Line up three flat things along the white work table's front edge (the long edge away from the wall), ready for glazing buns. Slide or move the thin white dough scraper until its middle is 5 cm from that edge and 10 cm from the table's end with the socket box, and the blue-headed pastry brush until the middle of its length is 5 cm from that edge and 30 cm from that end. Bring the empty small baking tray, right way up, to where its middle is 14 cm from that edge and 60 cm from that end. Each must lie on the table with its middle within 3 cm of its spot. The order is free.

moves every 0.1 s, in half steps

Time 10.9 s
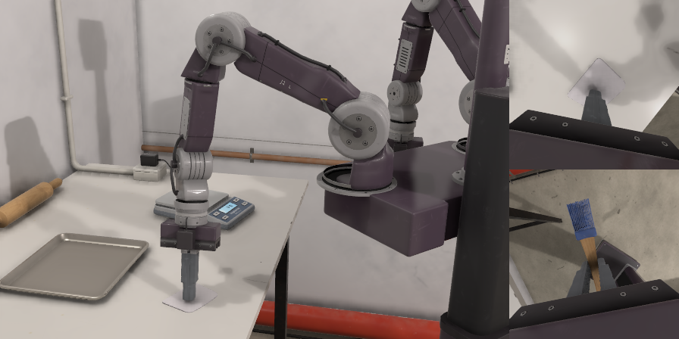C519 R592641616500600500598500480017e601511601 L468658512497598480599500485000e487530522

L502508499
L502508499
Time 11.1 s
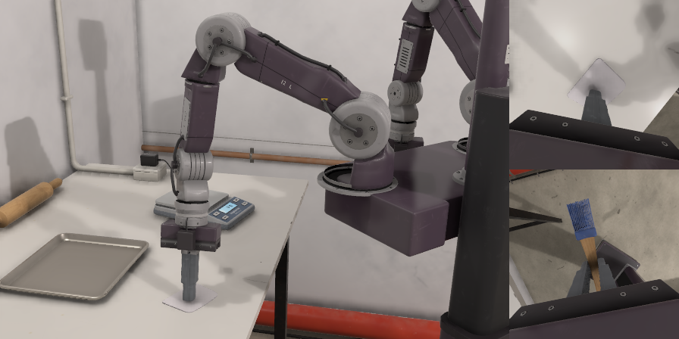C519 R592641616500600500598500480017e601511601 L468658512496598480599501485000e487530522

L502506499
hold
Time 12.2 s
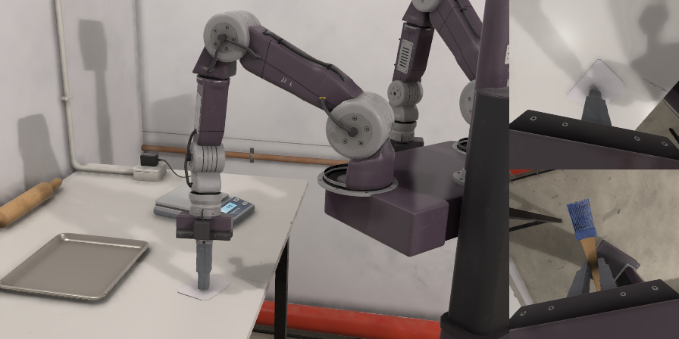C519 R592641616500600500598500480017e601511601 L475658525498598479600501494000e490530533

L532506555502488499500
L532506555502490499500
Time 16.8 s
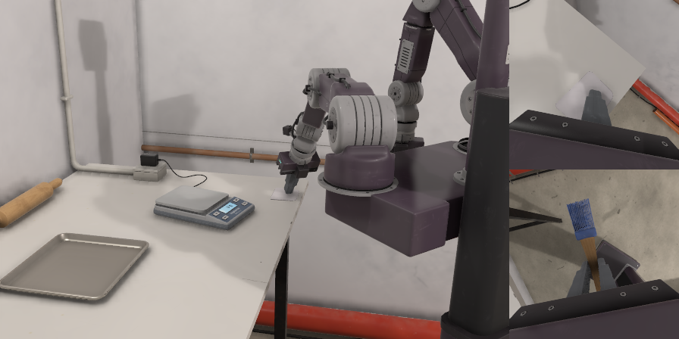C519 R592641616500600500598500480017e601512601 L523657667481584552594501533000e541564580

L505504540515500504500
L502506525509502503500
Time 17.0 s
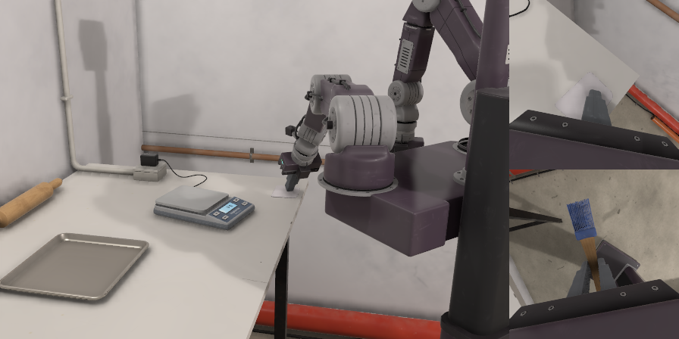C519 R592641616500600500598500480017e601512601 L524657672480580556594500533000e542568580

L501506512
L498506501503500501500
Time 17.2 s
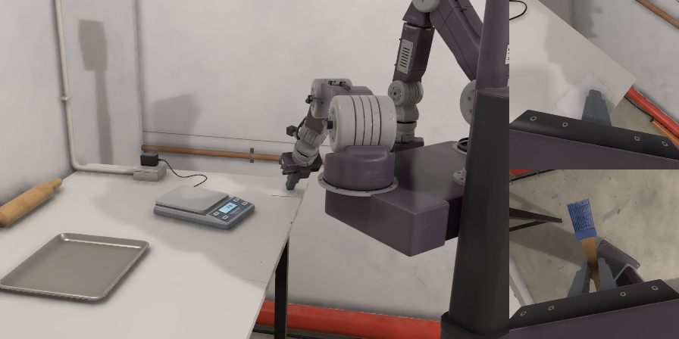C519 R592641616500600500598500480017e601512601 L524657674480579558595500533000e542569580

hold
hold
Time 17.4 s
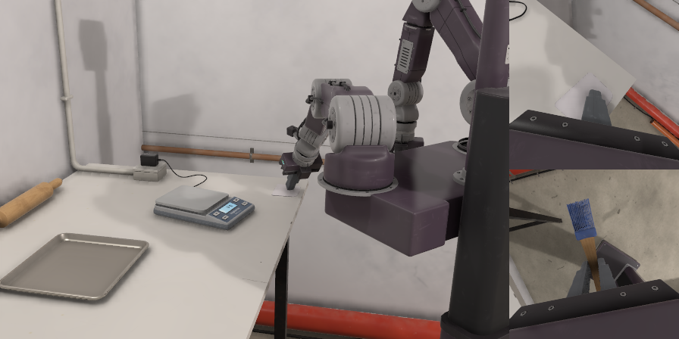C519 R592641616500600500598500480017e601512601 L524657674480578559594500533000e542569580

hold
L493484493493502497500
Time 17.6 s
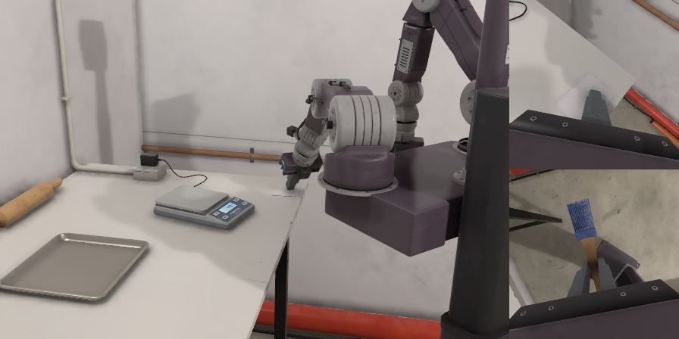C519 R592641616500600500598500480017e601512601 L524657674480578559594500533000e542569580

L489458488486502497500
L481430479479504494500
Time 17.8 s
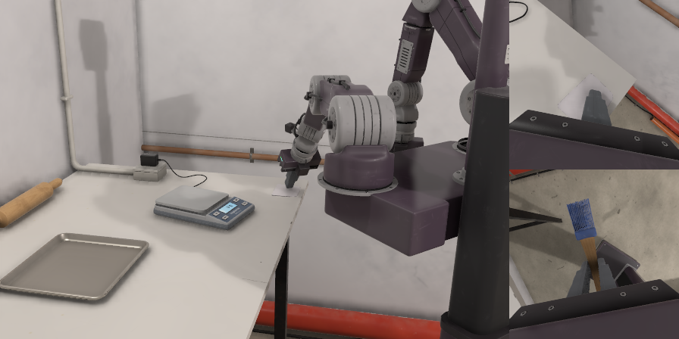C519 R592641616500600499598500480017e601512601 L523654673481581555595500532000e541566580

L474416462472508490510
L462418443468512488507
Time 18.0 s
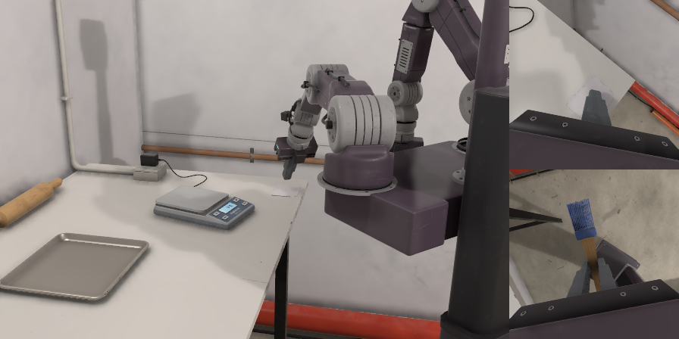C519 R592641616500600499598500480017e601511601 L521646670484586548595501530000e539559580

L449432428466512489509
L438456414466512492500
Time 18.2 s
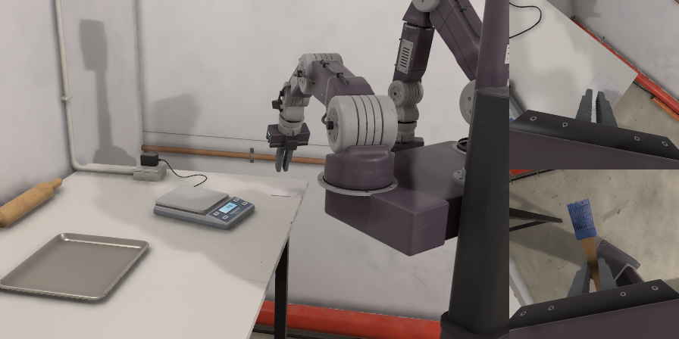C519 R592641616499600499598500480017e601511601 L516639663490592538597500526007e534554578

R494498499 L432474409467512493506
R476500499 L428490404468510492500
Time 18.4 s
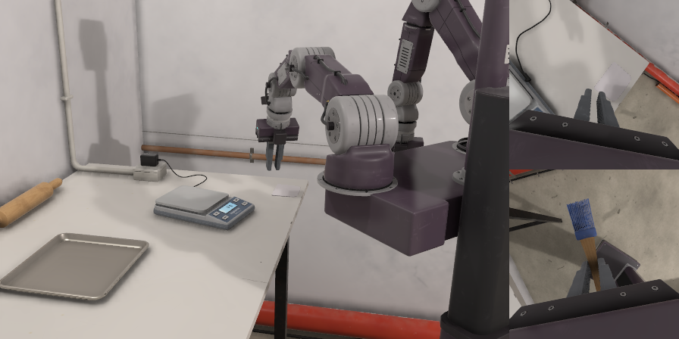C519 R592641616500600499598500480017e601511601 L509636655493596528598500521013e530551577

R451500502 L427496402469510494505
R420502503 L426498400471510496500
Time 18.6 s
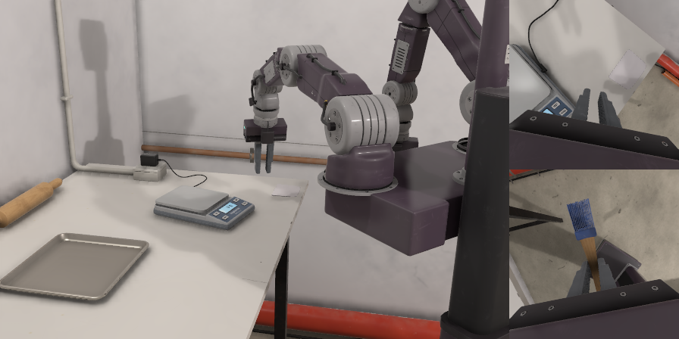C519 R587641617500600500598500480017e598512600 L502636645497598519598500518018e524550575

R400502502 L426498400473510496504
R389504502501500502500 L426500400476510497500
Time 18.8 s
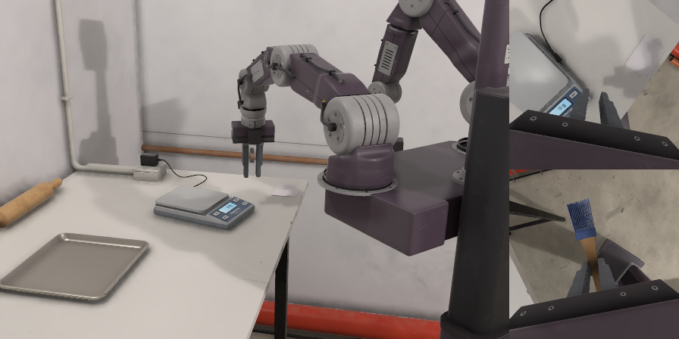C519 R577641617501600500598499480017e593514598 L495636636499600510599500514022e520549573

R385504505 L427500402480510499505
R385504505501500504500 L430498402487510499500
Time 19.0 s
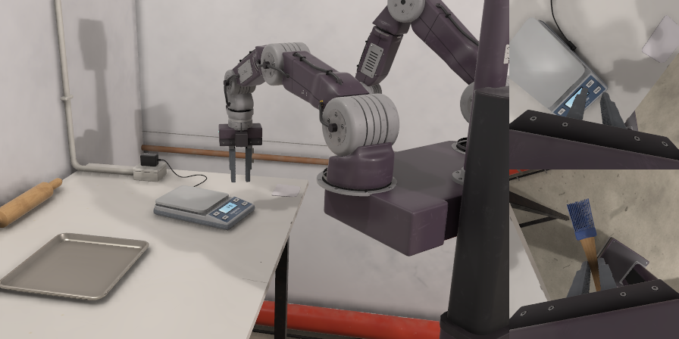C519 R565642618501600500598499480017e587518597 L487636626500600503599500511027e515548570

R385502505 L431496404493510500504
R387502503 L433496403497510502500
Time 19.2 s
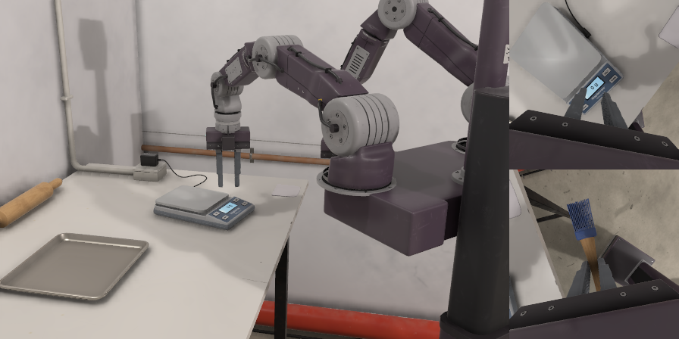C519 R553642618500600500598500480017e581522596 L480636617501600501600499507031e511543566

R385504505 L432496406498508501504
R385504505 L433496407498508501500
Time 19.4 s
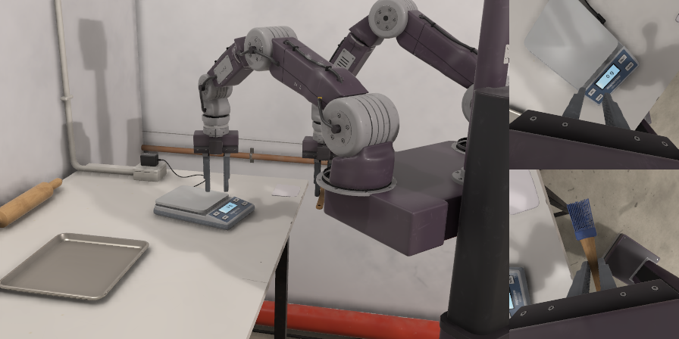C519 R541643619500600500598500480017e576527595 L473636607500600501600500504035e507538562

R385506505501500504500 L432498409498510501505
R386514506 L433498407498510501500
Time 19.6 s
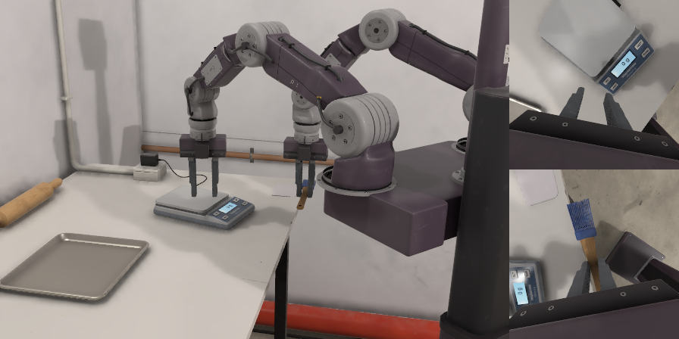C519 R529644620500600500598500480017e571534594 L465636598500600501600500500040e503536557

R394524506 L434498409498510501504
R421546505 L434496409498510501500
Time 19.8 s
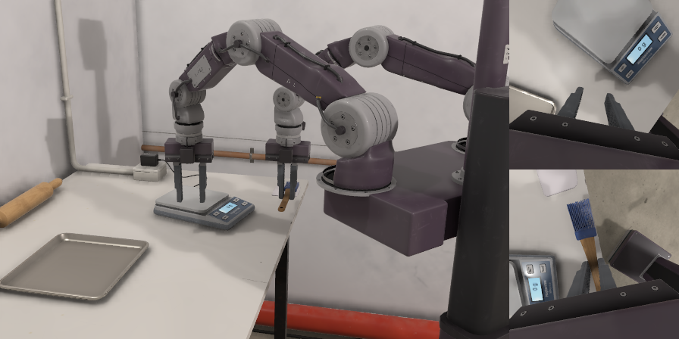C519 R518646620500600500598500480017e566544594 L458636589500600501600500497044e499534552

R453564502 L434496409498510501505
R479560502 L437498410498508501500
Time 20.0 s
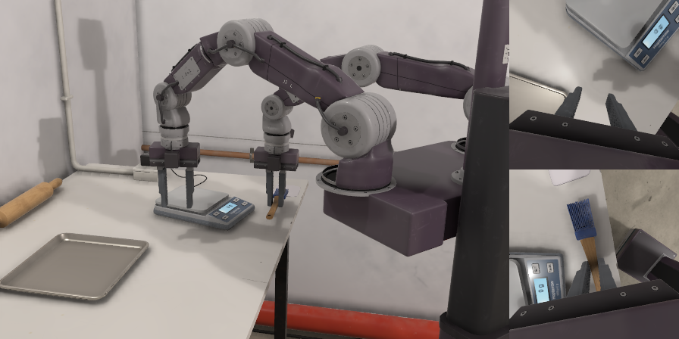C519 R512653620500600500598500480017e563555594 L451636579500600501600500493049e495534547

R494542502501500504527 L437502412498508501504
R501520502 L437512412498510501500
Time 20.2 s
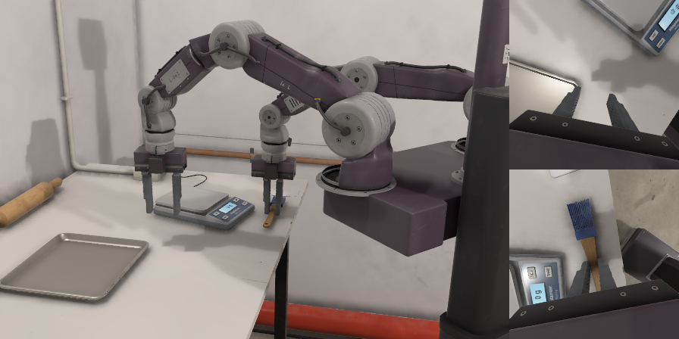C519 R511657621499600500598501480017e562559594 L444637570500600501599500490053e492535542

R503506501 L439524416498510501500
L448544426498510501500
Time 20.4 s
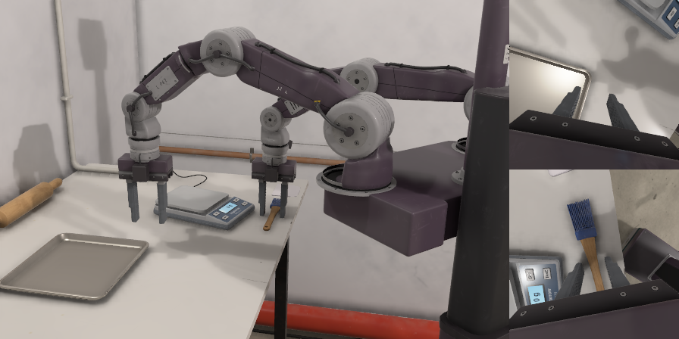C519 R511658621498600500598502480044e562560594 L437639561501600501599499486053e487539537

L458558441498508501500
L473556463499506503500
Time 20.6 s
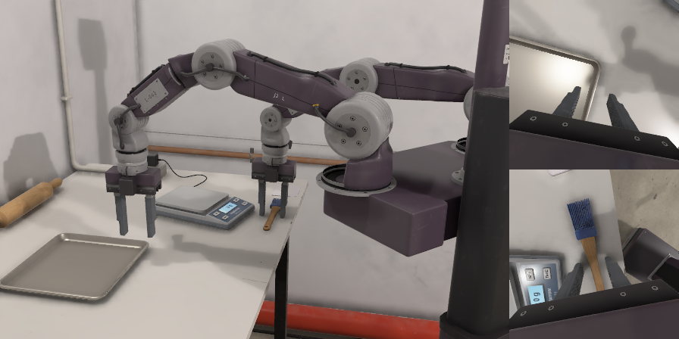C519 R511658621498600500598502480044e562560594 L433645555501600500599499483053e484545534

L488542482499504503500
L498522494
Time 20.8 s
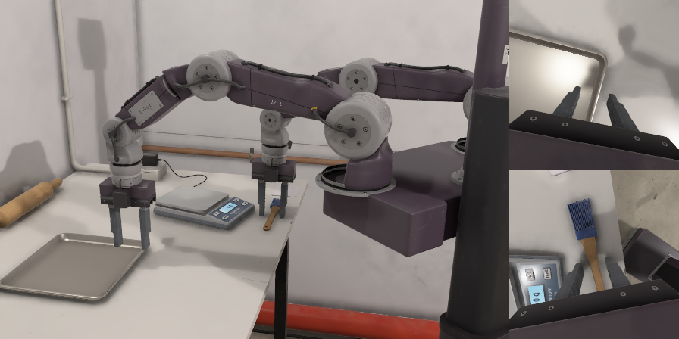C519 R511658621498600500598502480044e562560594 L431650553501600500598499481053e482549533

L502506499
hold
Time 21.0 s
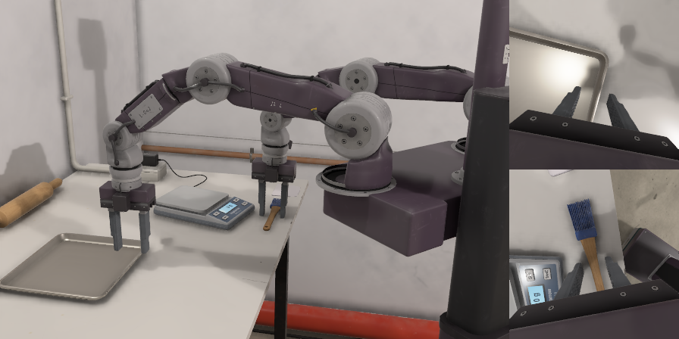C519 R511658621498600500598502480044e562560594 L431651552500600500598500481053e482550533

hold
hold
hold
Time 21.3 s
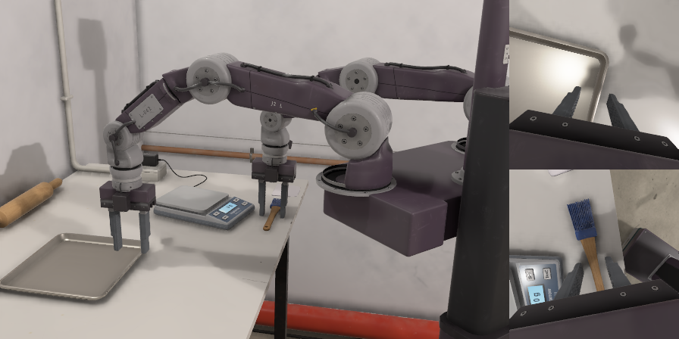C519 R511658621498600500598502480044e562560594 L431651553500600500598500481053e482550533

R503498498
hold
R503498498
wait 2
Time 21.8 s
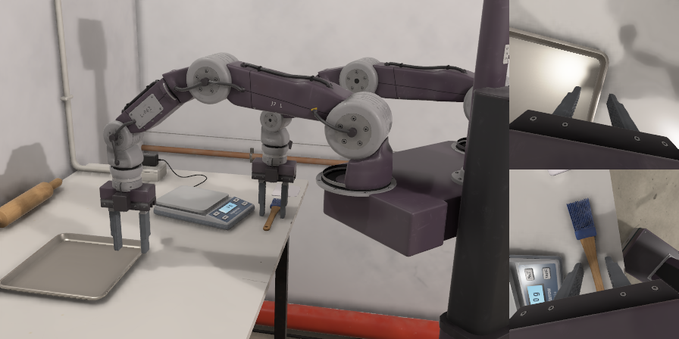C519 R511658620498600500598502480044e562560594 L431651553500600500598500481053e482549533

R504472499 L507510507
R506444501500500500519 L512522514
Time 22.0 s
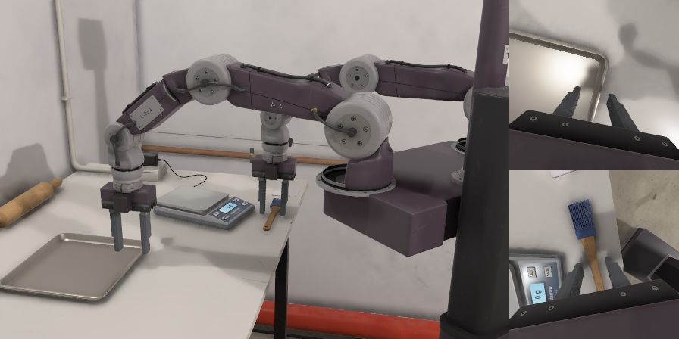C519 R511655621498600500598502480044e562558594 L431653554500600500598500481053e482550534

R513416506 L512528511
R521400510499500498540 L508528504500500500460
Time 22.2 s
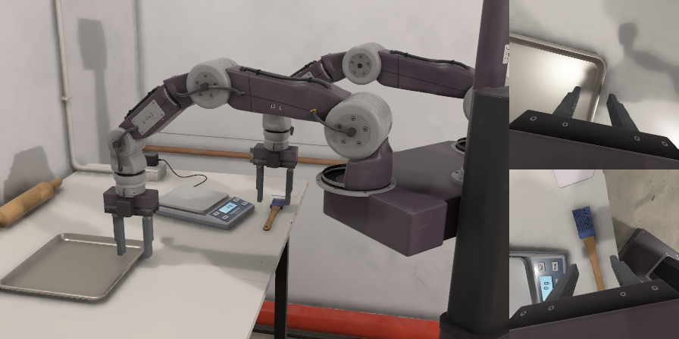C519 R512646621498600500598502480078e564551594 L432656555500600500598500481053e482552535

R530394516501500497532 L504518499500500500460
R536400522499500496525 L503506498501500502460
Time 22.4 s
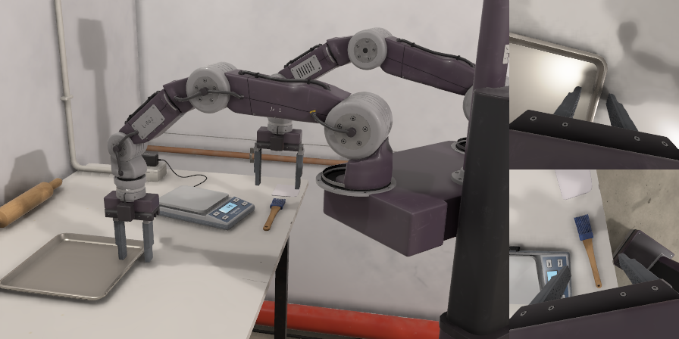C519 R515635623498600501598502480108e566543594 L432658555501600500598499481035e482554535

R534422518 L502498499501500502460
R525446512 L503496501500500500480
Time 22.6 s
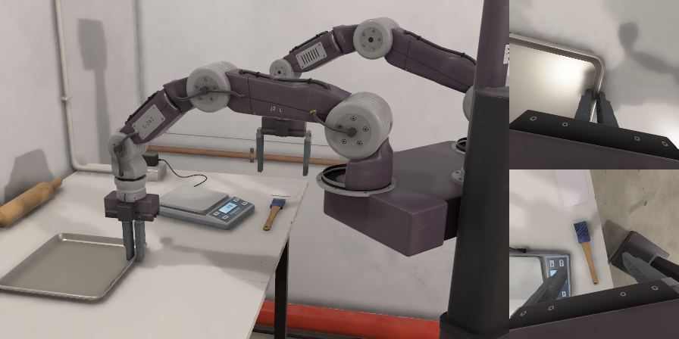C519 R518628625499600500598501480109e569537594 L432658555500600500598500481012e482554535

R516472506
L503498501500500500500
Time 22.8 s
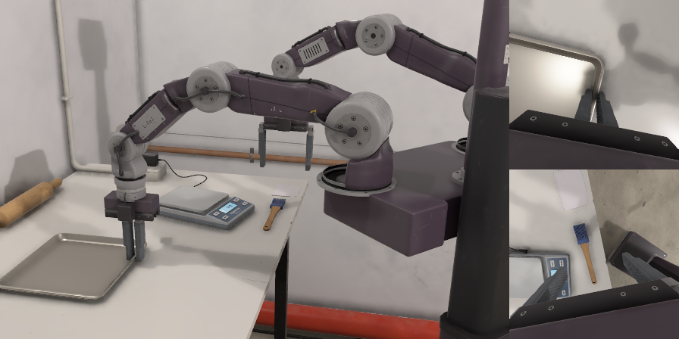C519 R519626626500600500598500480109e570535594 L432658555500600500598500481012e482554535

hold
hold
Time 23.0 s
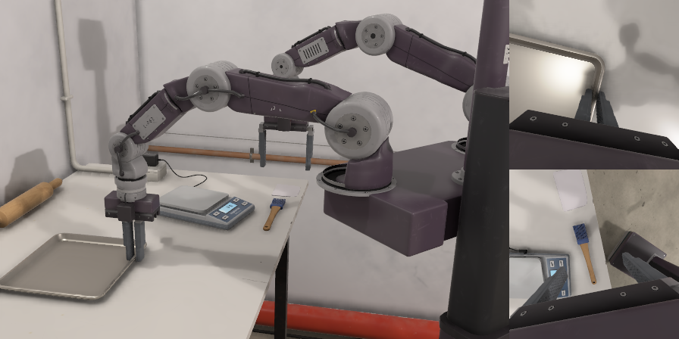C519 R519626626500600500598500480109e570535594 L432658555499600501598501481012e482554535

hold
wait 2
L524498501
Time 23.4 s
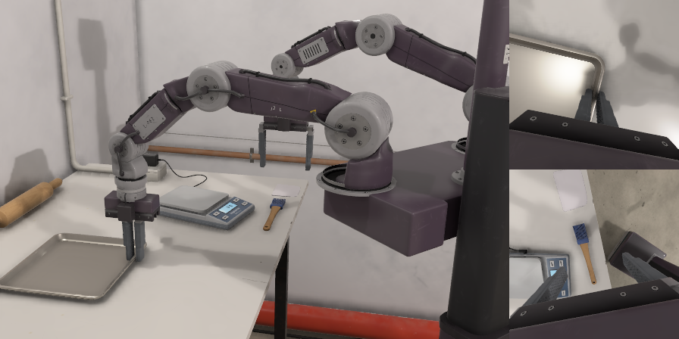C519 R519626626500600500598500480109e570535594 L432658555499600501598501481012e482554535

L547496502
L573496504
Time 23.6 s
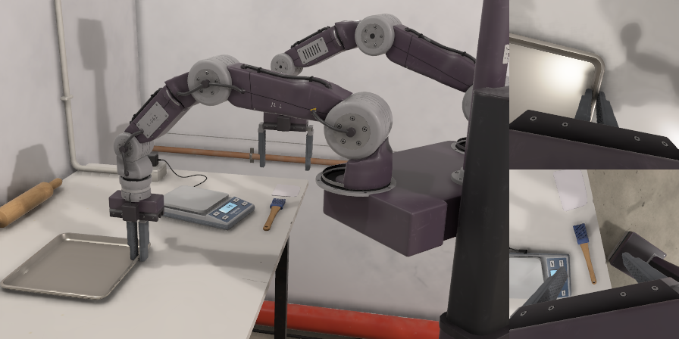C519 R519626626500600500598500480109e570535594 L435658555498600501598502481011e483549536

L585496505
L594498507
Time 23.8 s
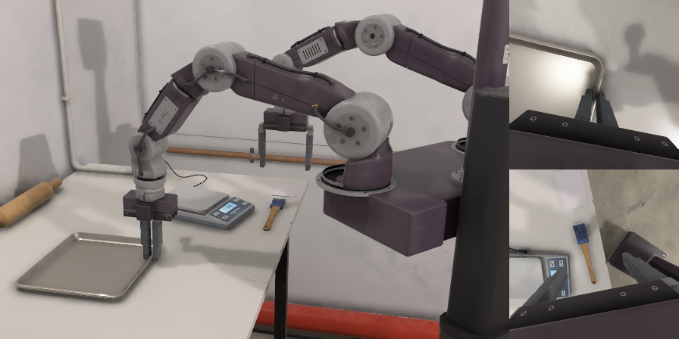C519 R519626626500600500598500480109e570535594 L444658556498600501598503481011e486543537

L598498507
L600498505
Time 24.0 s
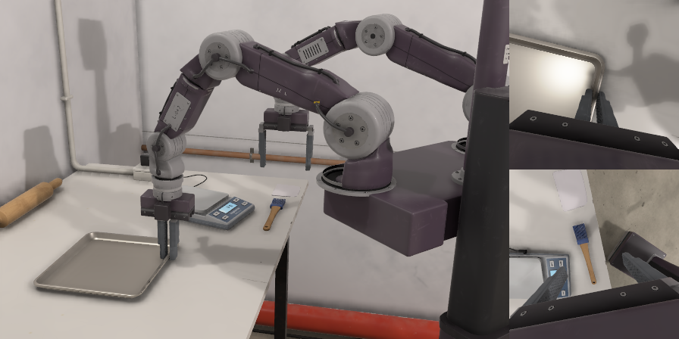C519 R519626626500600500598500480109e570535594 L453658557497600501598503481011e489538539

L600498505
L600498505
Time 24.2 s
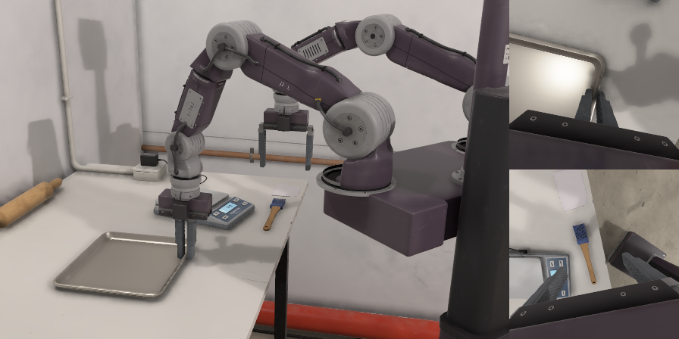C519 R519626626500600500598500480109e570535594 L463658558498600501598503481011e492534541

L598498507
L598498507497502495500
